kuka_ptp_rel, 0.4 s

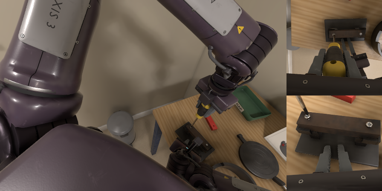R joints 57 25 -117 115 11 -91 -73, 386 -15 884, 73 -6 -68, -8 -100 0, 13. L joints 136 5 -132 106 -43 35 -18, 440 16 1086, 0 0 -100, -45 -90 0, 33. Torso joints 805. Base. Camera 112 43 1507, 48 36 -80, 60 -80 0

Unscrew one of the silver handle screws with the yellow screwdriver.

R: PTP_REL {A1 0.04, A2 0.01, A3 -0.05, A4 0.05, A5 0.01, A6 -0.02, A7 0.04}
L: PTP_REL {A1 0.54, A2 -0.45, A3 -0.39, A4 0.28, A5 0.86, A6 0.21, A7 -46.80}
L: GRIP(0.2)
